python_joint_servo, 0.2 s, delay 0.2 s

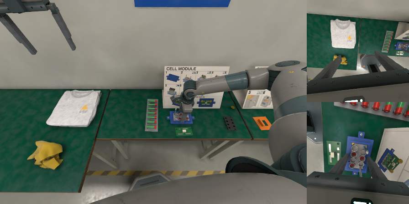R joints 75 52 -110 112 -112 66 -11, 497 -296 836, 0 -1 -100, 98 -22 0, 71. L joints 120 38 -102 86 112 -98 47, 637 258 1300, 0 0 -100, 0 -100 0, 128. Torso joints 816. Base. Camera 129 -17 1533, 59 -13 -79, -22 -98 0
right.servo_j([1.316, 0.903, -1.914, 1.956, -1.955, 1.154, -0.185])
right.gripper.move(0.071)
left.servo_j([2.088, 0.669, -1.783, 1.503, 1.962, -1.713, 0.820])
left.gripper.move(0.128)
torso.move(0.816)
base.move(0.000, 0.000, 0.000)

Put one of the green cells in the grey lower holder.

right.servo_j([1.337, 0.916, -1.905, 1.985, -1.947, 1.176, -0.177])
right.gripper.move(0.072)
left.servo_j([2.088, 0.670, -1.783, 1.504, 1.962, -1.713, 0.821])
